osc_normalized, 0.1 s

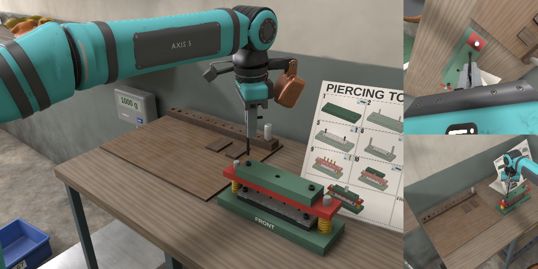R 602 -265 201, 0 0 -100, 87 49 -1, 5. Base. Camera -111 -486 572, 81 39 -45, 40 -91 -6

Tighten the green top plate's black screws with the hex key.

[-0.002, -0.001, -0.033, 0.004, -0.005, 0.007, 1.00, 0.000, 0.000, 0.000]
